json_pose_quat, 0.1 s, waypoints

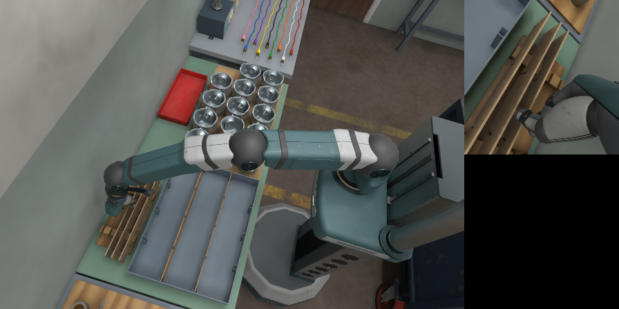R 722 207 90, 7 -52 -85, 30 82 -48, 0, tips 43 49 118, 20 41 116, 5 43 114. Base. Camera 391 491 1069, 3 -51 -86, -96 -27 12
{"arm": {"position": [0.722, 0.207, 0.090], "rotation": [0.072, 0.136, 0.952, -0.263], "gripper": 0.000, "thumb": [0.043, 0.049, 0.118], "index": [0.020, 0.041, 0.116], "middle": [0.005, 0.043, 0.114]}, "base": [0.000, 0.000, 0.000]}

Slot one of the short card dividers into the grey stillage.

{"arm": {"rotation": [0.071, 0.135, 0.953, -0.262], "thumb": [0.042, 0.052, 0.117], "middle": [0.005, 0.043, 0.115]}}
